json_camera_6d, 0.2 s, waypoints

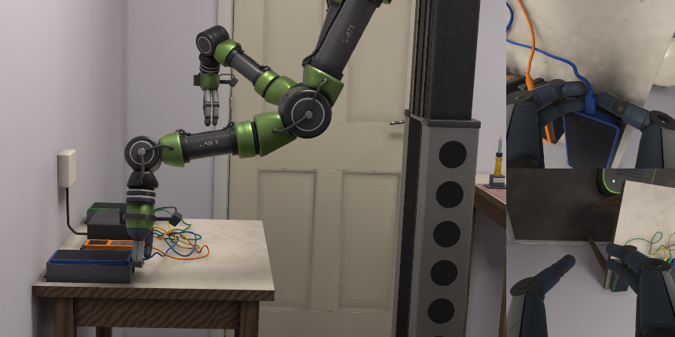R -129 -142 2305, 0 100 1, 21 0 -98, 40, tips 0 -29 145, 12 28 147, -12 28 147. L -239 200 1669, -6 85 53, -1 53 -85, 13, tips 0 16 129, 12 -15 131, -12 -14 131. Base. Camera 1347, 3 -98 -17
{"right": {"position": [-0.129, -0.142, 2.305], "rotation": [0.978, -0.005, 0.209, 0.209, 0.005, -0.978], "gripper": 0.040, "thumb": [0.000, -0.029, 0.145], "index": [0.012, 0.028, 0.147], "middle": [-0.012, 0.028, 0.147]}, "left": {"position": [-0.239, 0.200, 1.669], "rotation": [0.998, 0.054, 0.024, -0.008, 0.527, -0.850], "gripper": 0.013, "thumb": [0.000, 0.016, 0.129], "index": [0.012, -0.015, 0.131], "middle": [-0.012, -0.014, 0.131]}, "base": [0.000, 0.000, 0.000]}

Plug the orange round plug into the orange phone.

{"right": {"position": [-0.129, -0.142, 2.306], "rotation": [0.980, -0.003, 0.197, 0.197, 0.005, -0.980], "gripper": 0.040, "thumb": [0.000, -0.029, 0.145], "index": [0.012, 0.028, 0.147], "middle": [-0.012, 0.028, 0.147]}, "left": {"position": [-0.239, 0.200, 1.668], "rotation": [0.998, 0.054, 0.025, -0.007, 0.527, -0.850], "gripper": 0.000, "thumb": [0.000, 0.012, 0.129], "index": [0.012, -0.011, 0.131], "middle": [-0.012, -0.011, 0.131]}, "base": [0.000, 0.000, 0.000]}
